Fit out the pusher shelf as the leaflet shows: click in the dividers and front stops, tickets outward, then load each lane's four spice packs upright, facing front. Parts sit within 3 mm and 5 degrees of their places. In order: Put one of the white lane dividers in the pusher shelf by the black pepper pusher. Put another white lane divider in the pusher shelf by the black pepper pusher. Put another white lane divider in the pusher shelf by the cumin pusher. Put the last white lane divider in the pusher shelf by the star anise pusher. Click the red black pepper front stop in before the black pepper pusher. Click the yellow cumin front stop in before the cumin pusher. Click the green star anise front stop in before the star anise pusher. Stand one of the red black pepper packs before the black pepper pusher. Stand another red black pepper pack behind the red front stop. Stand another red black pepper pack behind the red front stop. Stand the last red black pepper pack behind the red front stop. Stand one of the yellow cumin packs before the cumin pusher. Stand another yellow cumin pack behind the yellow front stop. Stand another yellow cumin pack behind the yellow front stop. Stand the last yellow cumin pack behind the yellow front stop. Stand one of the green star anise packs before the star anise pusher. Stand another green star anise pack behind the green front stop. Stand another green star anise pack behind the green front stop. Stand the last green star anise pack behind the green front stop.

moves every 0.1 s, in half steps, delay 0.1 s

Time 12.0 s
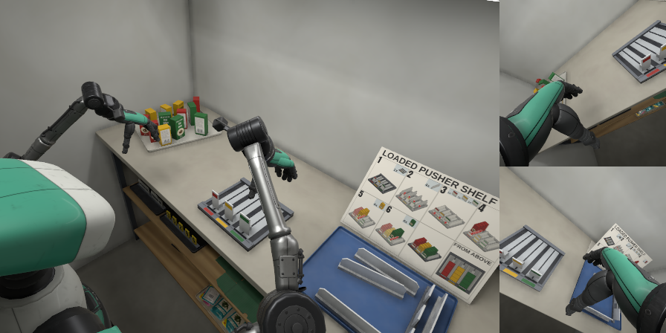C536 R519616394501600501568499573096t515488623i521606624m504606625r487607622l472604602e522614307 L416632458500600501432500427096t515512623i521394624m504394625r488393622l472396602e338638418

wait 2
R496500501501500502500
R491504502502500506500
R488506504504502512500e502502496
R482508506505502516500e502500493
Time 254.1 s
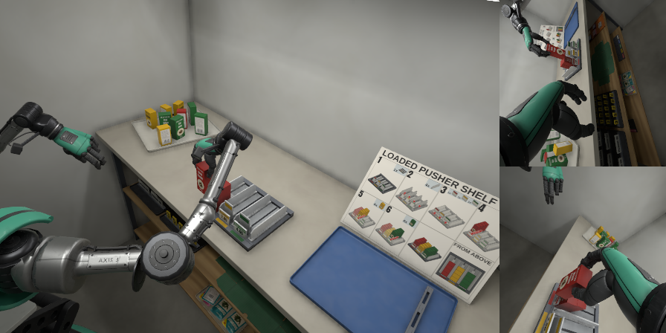C536 R472637431491599510432486572039t516519624i524573625m508573625r490543556l478541551e466625342 L374649451512591539405500531050t515486625i524421626m506420626r490460566l478461559e280654442

R492550493498496501500
R498542497500498500500
R499528498500498500500
R499514498
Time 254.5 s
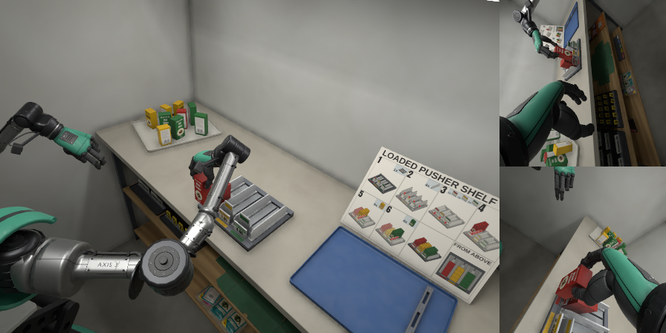C536 R471647430490599510430486570039t516519624i524573625m508573625r490543556l478541551e466627338 L374649451512591539405500531050t515486625i524421626m506420626r490460566l478461559e280654442

R499506498
hold
R500500500
hold
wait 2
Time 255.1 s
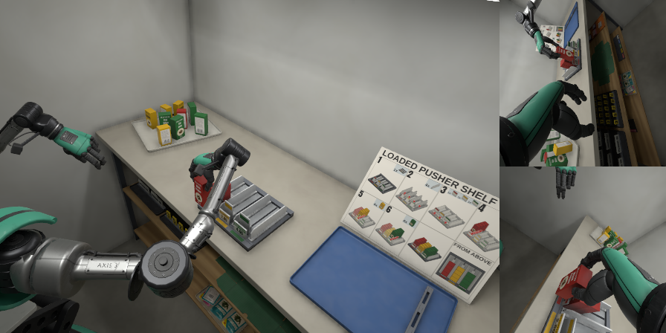C536 R471649430490599509430486570039t516519624i524573625m508573625r490543556l478541551e466627337 L374649451512591539405500531050t515486625i524421626m506420626r490460566l478461559e280654442

hold
R499498498
R500498497
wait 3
R509508508503500498500
R522514519506500495500t503542484m498480493
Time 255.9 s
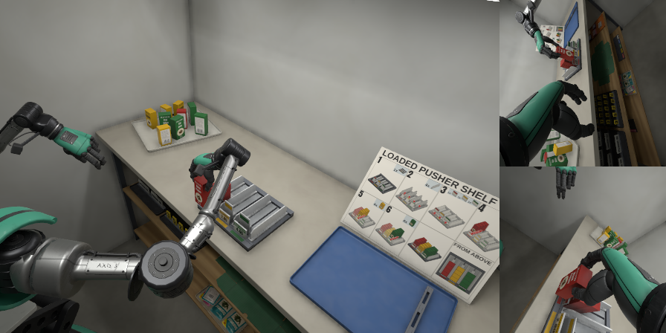C536 R471649430490599509430486570039t516519624i524573625m508573625r490543556l478541551e466627337 L374649451512591539405500531050t515486625i524421626m506420626r490460566l478461559e280654442

R526512525505500494500
R528506527505500494500
R528504527507500492500
R529506528508500491500
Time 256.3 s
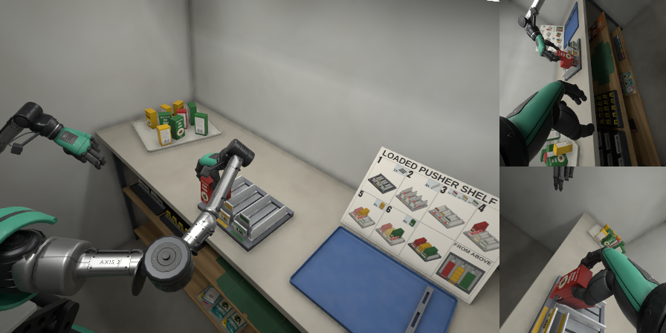C536 R476651435493599513429486569039t516519624i524573625m506573625r490543556l478541551e466628341 L374649451512591539405500531050t515486625i524421626m506420626r490460566l478461559e280654442

R529506528508500491500
R526506525508500491500
R518514517
R508522507505500496500
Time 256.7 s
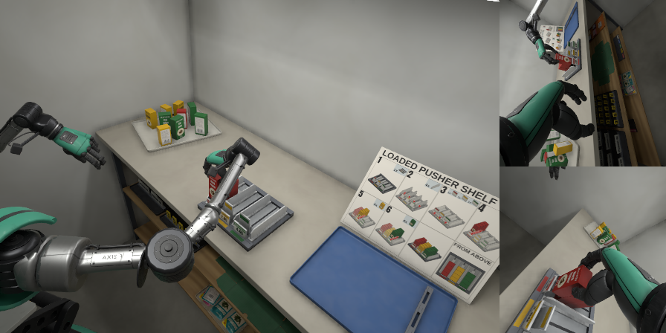C536 R482652441499598519428486568039t516519624i524573625m506573626r490543556l478541551e466629347 L374649451512591539405500531050t515486625i524421626m506420626r490460566l478461559e280654442

R500532500
R499536498t501542483
R499536498500500500500e502500489
R499534498498500501500
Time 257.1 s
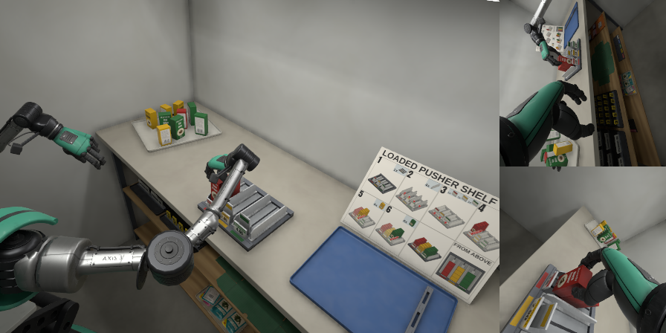C536 R483658441500598520428486568039t516519624i523573625m506573626r490543556l478541551e466631346 L374649451512591539405500531050t515486625i524421626m506420626r490460566l478461559e280654442

R499526498498500501500
R498522497497500502500
R496516495497500502500
R496512495496500505500
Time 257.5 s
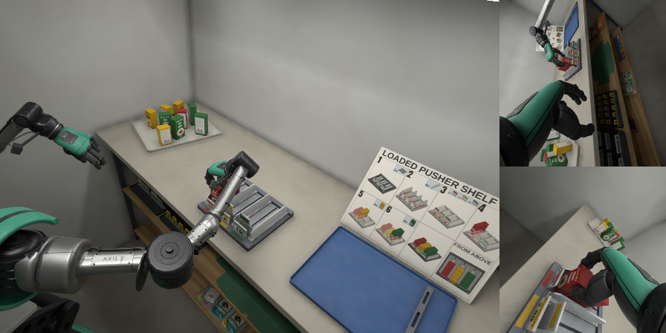C536 R482664441499598518428486568039t515519624i523573625m506573625r490543556l478541551e466631345 L374649451512591539405500531050t515486625i524421626m506420626r490460566l478461559e280654442

R496510495496500505500
R495510496495500504500
hold
R499510498496498501500
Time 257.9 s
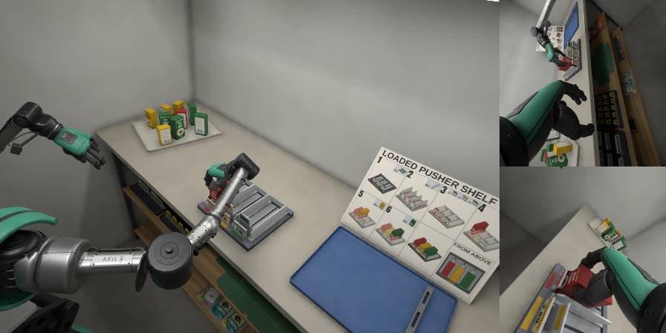C536 R481665440496599516429485569039t514520624i523573625m506574625r490543556l478541551e466631345 L374649451512591539405500531050t515486625i524421626m506420626r490460566l478461559e280654442

hold
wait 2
R500506500t502532490i498484496m500484494
R500502500t500511498i499494499m500494499
Rt500499500i500501500m500501500
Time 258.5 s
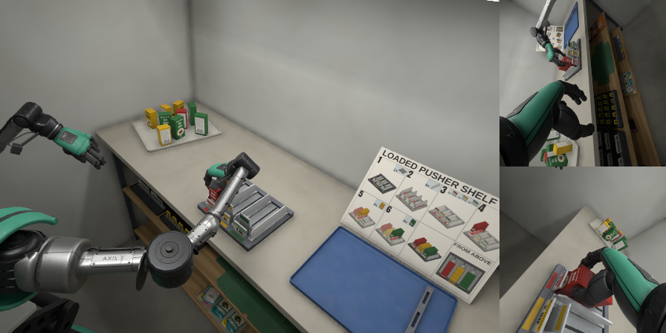C536 R481665440495599515429486569039t514519624i523573625m506574625r490543556l478541551e466631346 L374649451512591539405500531050t515486625i524421626m506420626r490460566l478461559e280654442

R500500500t500499500
R500492500t500499500i500502500m500502500
R500480500t499499500i500502500m500502500
R500466500t500495500i500505500m500505500r500499501l500499501
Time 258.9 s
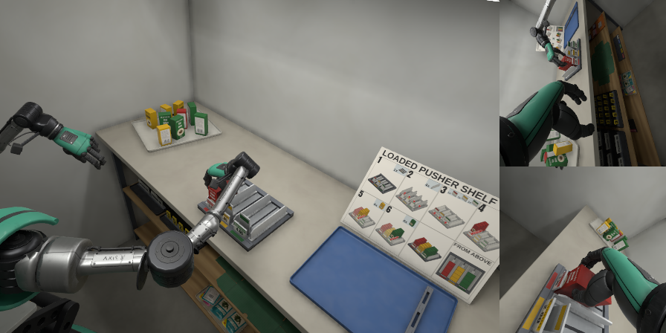C536 R481664440495599514429487569045t515516624i523576625m506576626r490543556l478541551e466631346 L374649451512591539405500531050t515486625i524421626m506420626r490460566l478461559e280654442

R499456498t500494500i500506500m500506500r500499502l501497503
R499450498t501497500i500504500m500503500r500498506l500498505
R500452500t501501500i501500500m500500499r500499504
R500460500l500500503
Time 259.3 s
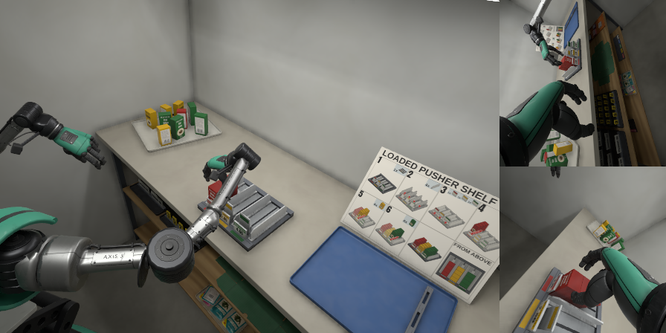C536 R481656439495599514429486569055t514511624i523581625m506581626r490541558l479539553e466629347 L374649451512591539405500531050t515486625i524421626m506420626r490460566l478461559e280654442

R498470501t500502500m500499500r500498503l500501503
R500482500i500499500r500498503l500501503
Rr500499503
Rr500500502
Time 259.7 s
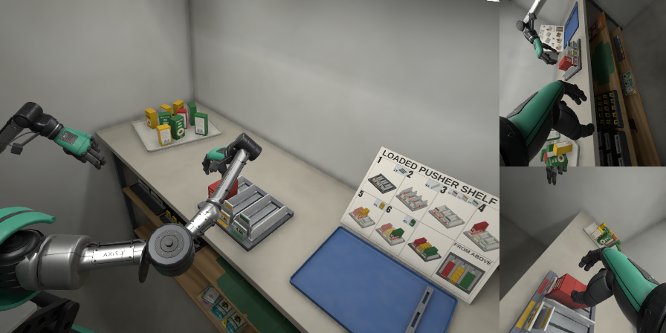C536 R481649440495599514429486569051t515514624i524580625m506580625r490539563l478540558e466628349 L374649451512591539405500531050t515486625i524421626m506420626r490460566l478461559e280654442

Rl501499501
Rr500501502l501499501
B502499502
B506498507
B510497512
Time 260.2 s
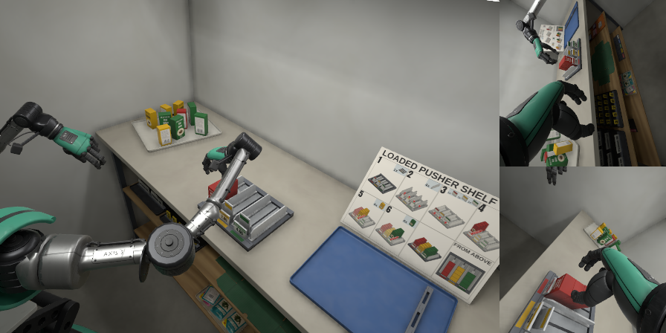C536 R481649440495599514428486569051t515514624i524580625m506580625r490540566l479539559e466628349 L374648451512591539405500530050t515486625i524421626m506420626r490460566l478461559e280654442

R501502504500500500500 B514496517
B518494521
B522493526
B526492530
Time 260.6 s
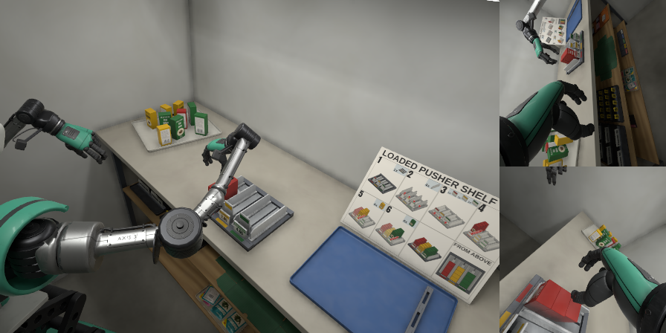C536 R479649454494599514425486564051t515514624i524580625m506580625r490540566l479539559e469628361 L372649459510591540403500525050t515486625i524421626m506420626r490460566l478461559e278654444

B529491534
B532491537
B534490540
B537489542
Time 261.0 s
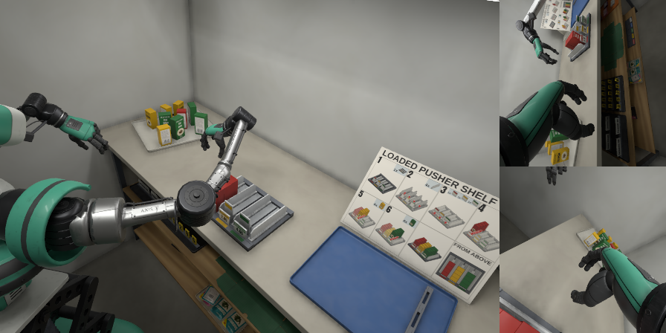C536 R474649480493599514418486556051t515514624i524580625m506580625r490540566l479539559e474628385 L366649474505591540401500514050t515486625i524421626m506420626r490460566l478461559e276654448

B539489545
B540489546
B540488547
B541488548
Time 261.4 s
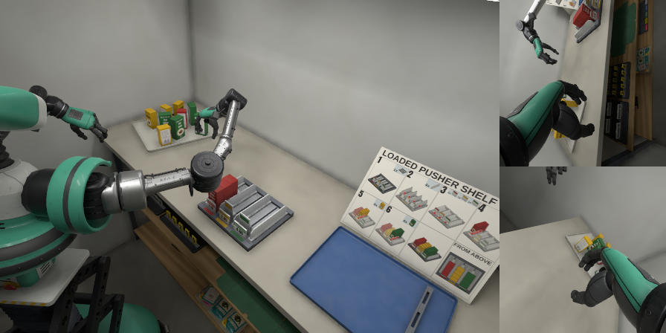C536 R464649513491599512412486545051t515514624i524580625m506580625r490540566l479539559e476628417 L358649492500591541400500501050t515486625i524421626m506420626r490460566l478461559e271654454

B541488548
B540488547
B539489546
B538489544
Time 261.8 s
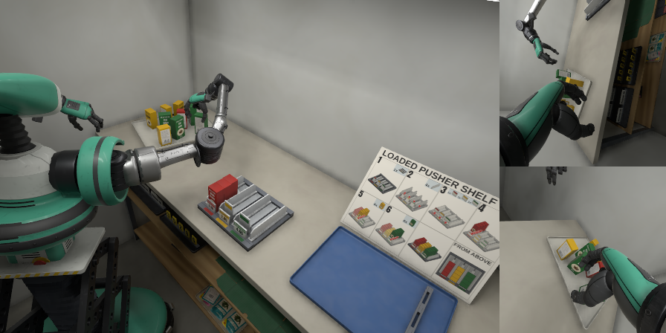C536 R448649545489599511406486531051t515514624i524580625m506580625r490540566l479539559e474628452 L346649509494591540401500486050t515486625i524421626m506420626r490460566l478461559e266654459

B536489542
B533490539
B531491536
B528492532
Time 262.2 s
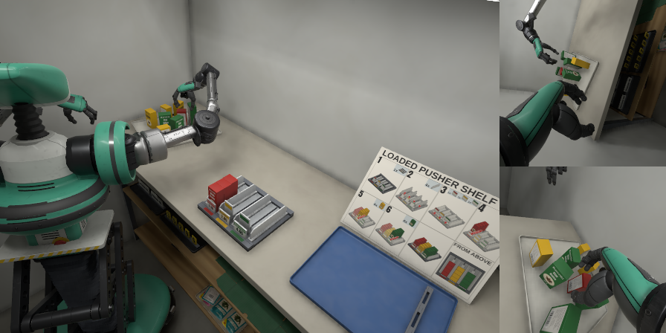C536 R430649571488599509403486519051t515514624i524580625m506580625r490540566l479539559e467628482 L334649522489591539403500474050t515486625i524421626m506420626r490460566l478461559e260654463

B524493528
B521494524
B517494520
B513495516
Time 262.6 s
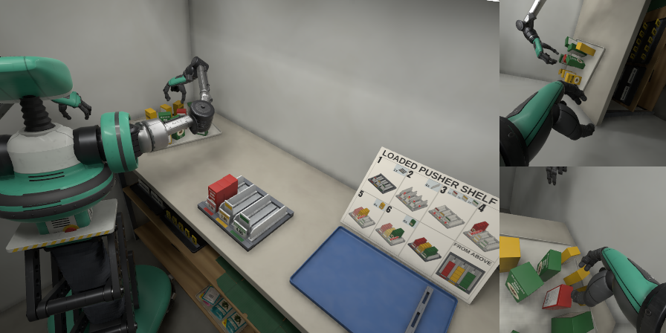C536 R417649586487599509402486511051t515514624i524580625m506580625r490540566l479539559e461628503 L325649530486591538406500467050t515486625i524421626m506420626r490460566l478461559e256654465

B509497511
hold
hold
hold
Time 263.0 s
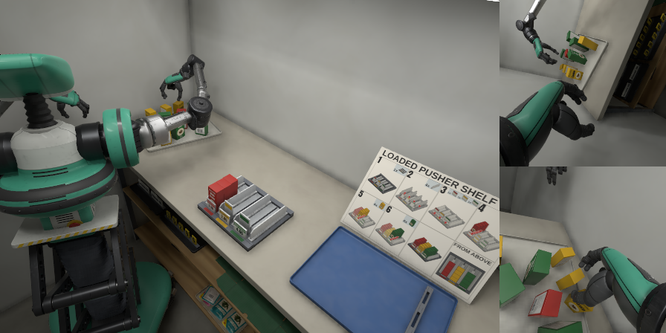C536 R413649591487599508401486509051t515514624i524580625m506580625r490540566l479539559e458628510 L322649533485591538407500464050t515486625i524421626m506420626r490460566l478461559e254654466

hold
hold
hold
hold
